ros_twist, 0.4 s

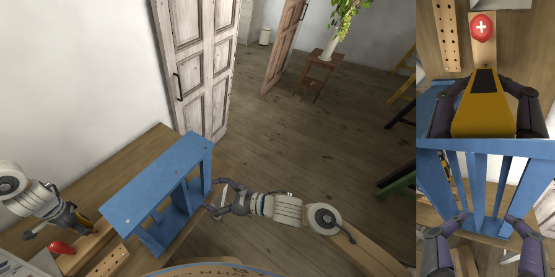R 330 -20 258, 41 80 -43, 89 -46 0, 69, tips 0 -43 146, 0 43 146. L 271 425 168, 0 2 -100, 63 78 1, 34, tips 0 25 145, 0 -26 146. Base. Camera 92 -1 803, 66 -2 -75, -4 -100 0

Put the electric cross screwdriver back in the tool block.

right_twist: {linear: {x: 0.000, y: 0.000, z: 0.000}, angular: {x: 0.00, y: 0.00, z: 0.00}}
right_gripper: {position: 0.069}
right_thumb: {thumb_x: 0.000, thumb_y: 0.000, thumb_z: 0.000}
right_index: {index_x: 0.000, index_y: 0.000, index_z: 0.000}
left_twist: {linear: {x: 0.001, y: 0.003, z: -0.051}, angular: {x: 0.00, y: 0.00, z: 0.00}}
left_gripper: {position: 0.020}
left_thumb: {thumb_x: 0.000, thumb_y: 0.000, thumb_z: 0.000}
left_index: {index_x: 0.000, index_y: 0.000, index_z: 0.000}
cmd_vel: {linear: {x: 0.000, y: 0.000}, angular: {z: 0.000}}
